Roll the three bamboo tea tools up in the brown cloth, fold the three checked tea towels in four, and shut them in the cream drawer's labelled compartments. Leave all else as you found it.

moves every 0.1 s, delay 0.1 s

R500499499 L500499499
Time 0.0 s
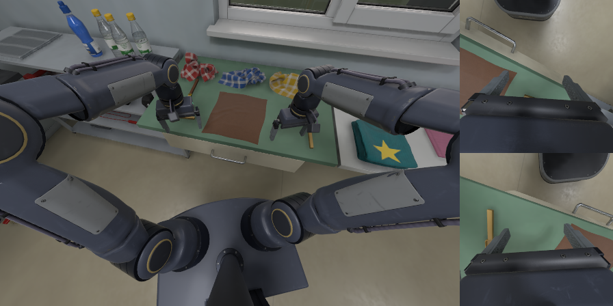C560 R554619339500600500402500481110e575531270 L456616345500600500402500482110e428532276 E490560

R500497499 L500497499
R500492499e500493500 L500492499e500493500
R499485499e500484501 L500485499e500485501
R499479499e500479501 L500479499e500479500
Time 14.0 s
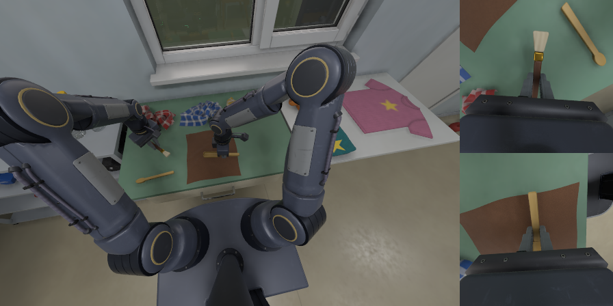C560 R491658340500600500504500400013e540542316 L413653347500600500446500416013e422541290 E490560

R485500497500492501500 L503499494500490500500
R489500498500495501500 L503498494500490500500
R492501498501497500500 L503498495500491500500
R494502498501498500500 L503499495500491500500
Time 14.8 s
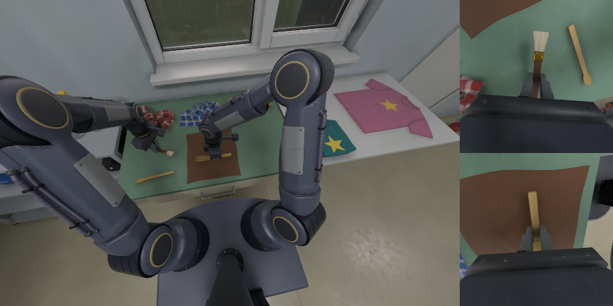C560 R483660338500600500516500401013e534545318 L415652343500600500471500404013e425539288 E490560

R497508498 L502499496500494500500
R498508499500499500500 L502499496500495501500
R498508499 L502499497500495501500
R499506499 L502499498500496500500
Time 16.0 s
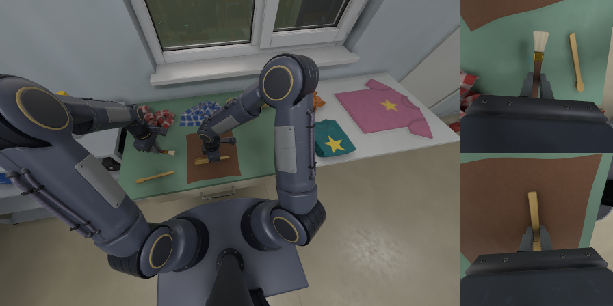C560 R481666338500600500518500402013e529548321 L416652341500600500484500401013e426538287 E490560

hold
R501500499
hold
hold
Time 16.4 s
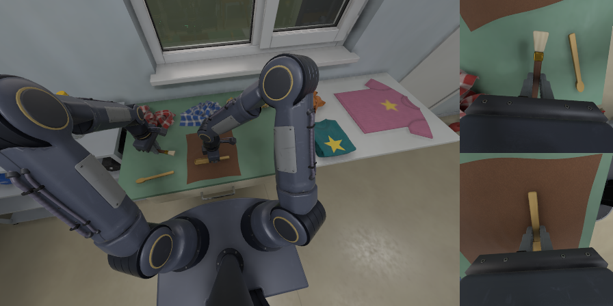C560 R481666338500600500518500402013e529548321 L416652341500600500484500401013e426538287 E490560

hold
hold
hold
R501500500500500500510
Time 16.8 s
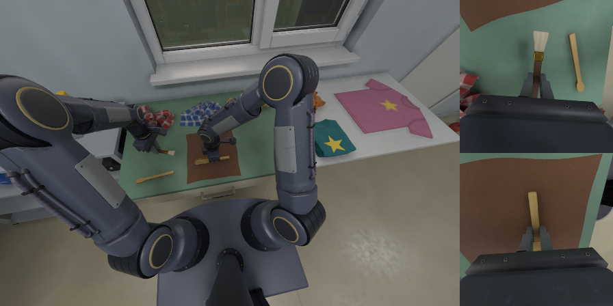C560 R481666338500600500518500402013e529548321 L416652341500600500484500401013e426538287 E490560

R501500500500500500507
hold
hold
hold
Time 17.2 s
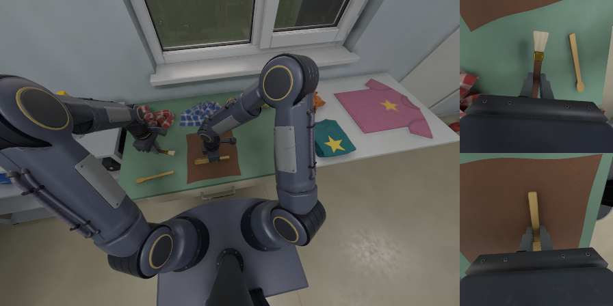C560 R481666338500600500518500402020e529548321 L416652341500600500484500401013e426538287 E490560

hold
hold
hold
hold
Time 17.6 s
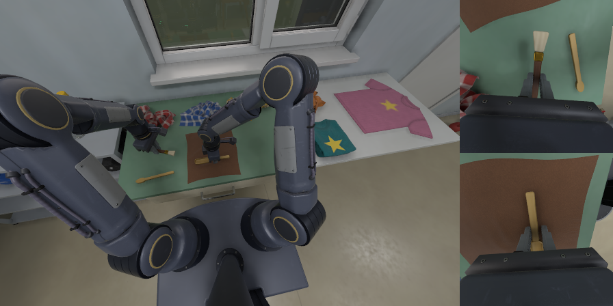C560 R481666338500600500518500402020e529548321 L416652341500600500484500401013e426538287 E490560

hold
hold
hold
hold
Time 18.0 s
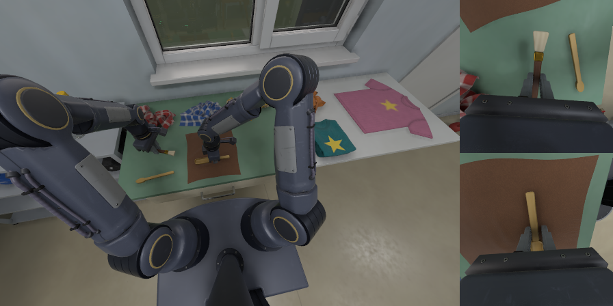C560 R481666338500600500518500402020e529548321 L416652341500600500484500401013e426538287 E490560

hold
hold
hold
hold
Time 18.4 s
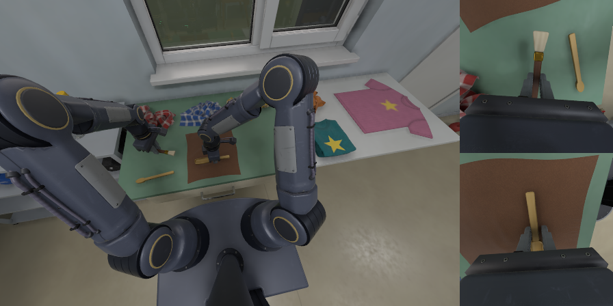C560 R481666338500600500518500402020e529548321 L416652341500600500484500401013e426538287 E490560

hold
hold
hold
hold
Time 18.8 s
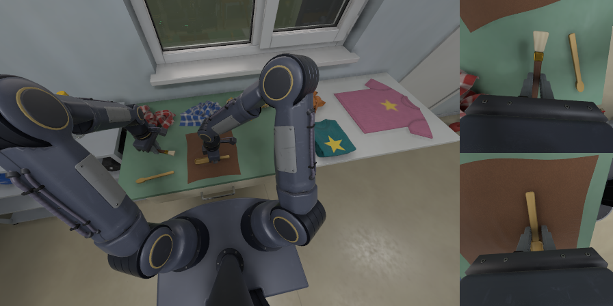C560 R481666338500600500518500402020e529548321 L416652341500600500484500401013e426538287 E490560

hold
hold
hold
hold
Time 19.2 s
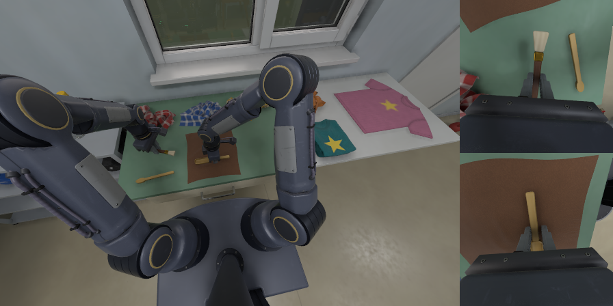C560 R481666338500600500518500402020e529548321 L416652341500600500484500401013e426538287 E490560

hold
hold
hold
hold
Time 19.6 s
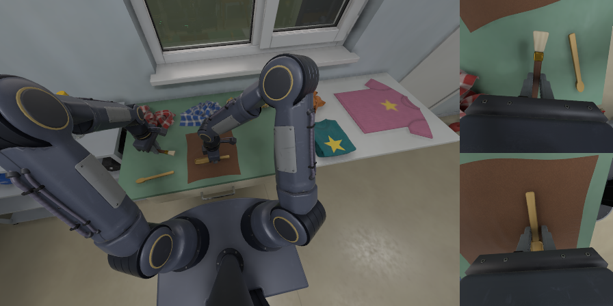C560 R481666338500600500518500402020e529548321 L416652341500600500484500401013e426538287 E490560

hold
hold
hold
hold
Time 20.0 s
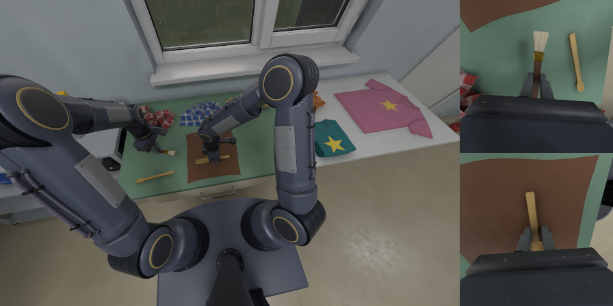C560 R481666338500600500518500402020e529548321 L416652341500600500484500401013e426538287 E490560

hold
hold
hold
hold
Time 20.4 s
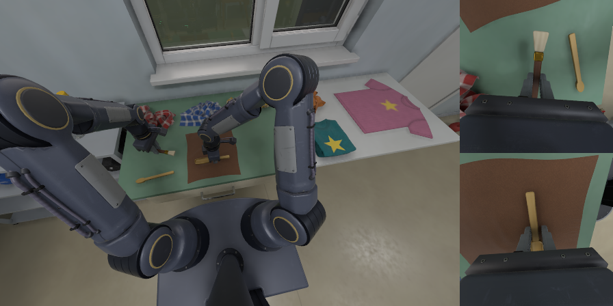C560 R481666338500600500518500402020e529548321 L416652341500600500484500401013e426538287 E490560

hold
hold
hold
hold
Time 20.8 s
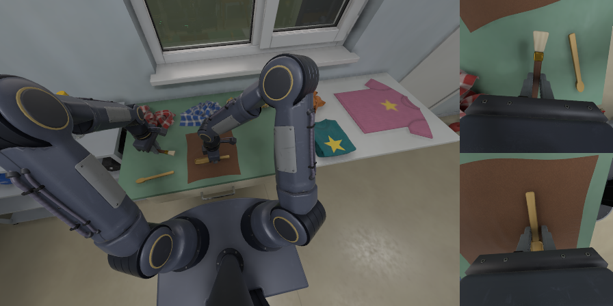C560 R481666338500600500518500402020e529548321 L416652341500600500484500401013e426538287 E490560

hold
hold
hold
hold
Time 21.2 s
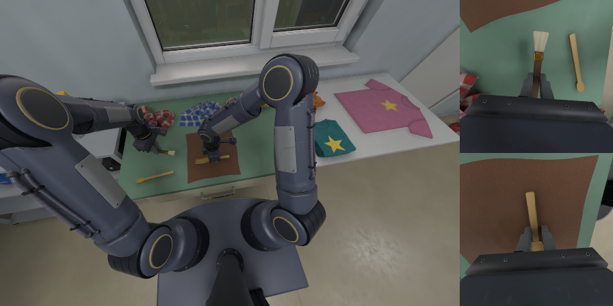C560 R481666338500600500518500402020e529548321 L416652341500600500484500401013e426538287 E490560

hold
hold
hold
hold
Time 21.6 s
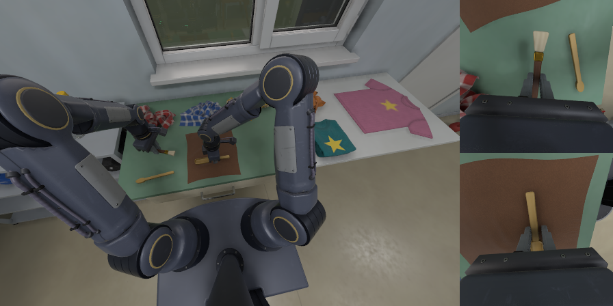C560 R481666338500600500518500402020e529548321 L416652341500600500484500401013e426538287 E490560

hold
R501499499500500500510
hold
R500500499
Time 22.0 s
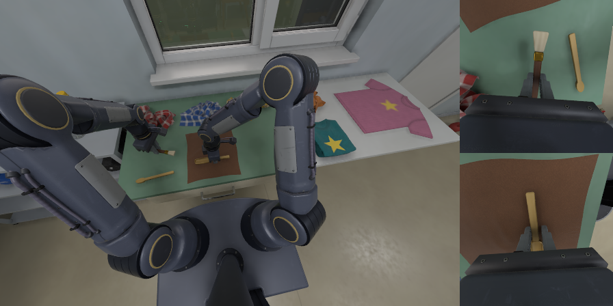C560 R481666338500600500518500402020e529548321 L416652341500600500484500401013e426538287 E490560

hold
hold
hold
hold
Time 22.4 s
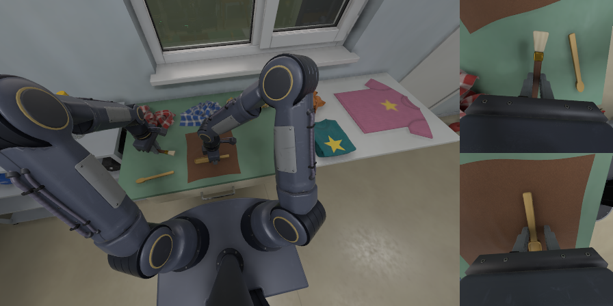C560 R481666338500600500518500402030e529548321 L416652341500600500484500401013e426538287 E490560

hold
R502495500 L502499499
R503490500 L503499499500498500500
R503486499 L505499499500497500500
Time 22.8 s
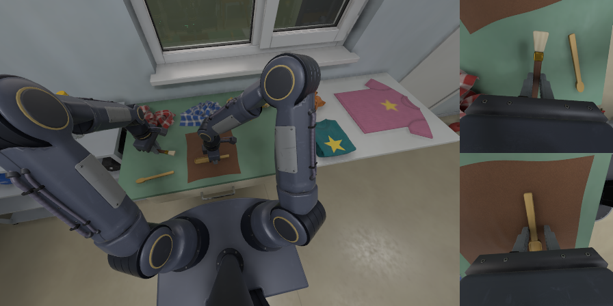C560 R481665338500600500518500402030e530548321 L416652341500600500484500401013e426538287 E490560

R504484499 L507499499500497500500
R505484500 L508499499500497500500
R507485500 L509499499500496500500
R511487500 L511499499500496500500
